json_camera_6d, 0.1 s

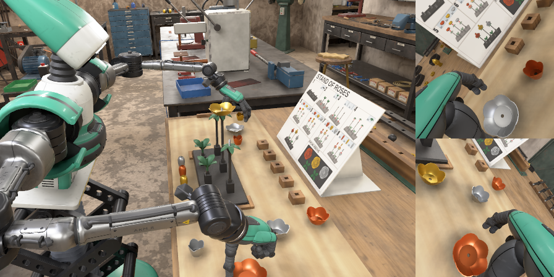R 82 251 678, 4 90 44, 76 -32 57, 87, tips 15 -4 124, 24 97 125, 6 98 125, -10 41 66, -21 39 59. L 110 -88 1360, 4 90 44, -95 -10 30, 86, tips 15 3 124, 24 -97 125, 7 -98 125, -10 -41 66, -22 -39 60. Base. Camera 598, -4 -90 -44
{"right": {"position": [0.082, 0.251, 0.678], "rotation": [-0.651, -0.307, 0.694, 0.758, -0.316, 0.571], "gripper": 0.087, "thumb": [0.015, -0.004, 0.124], "index": [0.024, 0.097, 0.125], "middle": [0.006, 0.098, 0.125], "ring": [-0.010, 0.041, 0.066], "little": [-0.021, 0.039, 0.059]}, "left": {"position": [0.110, -0.088, 1.360], "rotation": [-0.315, 0.429, -0.847, -0.948, -0.101, 0.302], "gripper": 0.086, "thumb": [0.015, 0.003, 0.124], "index": [0.024, -0.097, 0.125], "middle": [0.007, -0.098, 0.125], "ring": [-0.010, -0.041, 0.066], "little": [-0.022, -0.039, 0.060]}, "base": [0.000, 0.000, 0.000]}

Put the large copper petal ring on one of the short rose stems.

{"right": {"position": [0.084, 0.267, 0.684], "rotation": [-0.596, -0.324, 0.734, 0.801, -0.300, 0.518], "gripper": 0.087, "thumb": [0.015, -0.004, 0.124], "index": [0.024, 0.098, 0.125], "middle": [0.006, 0.098, 0.125], "ring": [-0.010, 0.041, 0.065], "little": [-0.021, 0.039, 0.059]}, "left": {"position": [0.110, -0.088, 1.360], "rotation": [-0.315, 0.429, -0.847, -0.948, -0.101, 0.302], "gripper": 0.086, "thumb": [0.015, 0.004, 0.124], "index": [0.023, -0.098, 0.125], "middle": [0.007, -0.098, 0.125], "ring": [-0.010, -0.041, 0.065], "little": [-0.021, -0.039, 0.060]}, "base": [0.000, 0.000, 0.000]}
